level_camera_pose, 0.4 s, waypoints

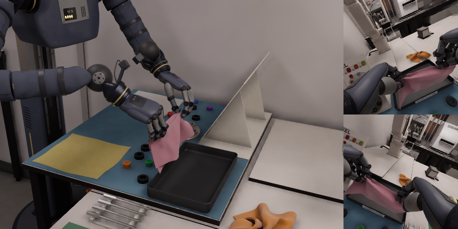R -32 494 975, 27 94 22, 90 -17 -40, 0, tips 13 52 119, 22 47 123, 3 57 126, -13 48 122, -28 50 109. L 24 495 1100, 2 94 -33, -90 16 40, 0, tips 16 -52 122, 21 -70 125, 4 -66 125, -12 -65 122, -28 -67 109. Base. Camera 670, 1 41 91, 100 -2 0
R492624494527594522590483460000t500500500i500500500m500500500r500500500l500500500 L506624525502594467410516540000t500500500i500500500m500500500r500500500l500500500 B500500500

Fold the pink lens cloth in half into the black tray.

R492623495528594522590483460000t506519488i497487492m501489495 L506623526503594467410516539000t500497498i500501500m500502499 B499500501
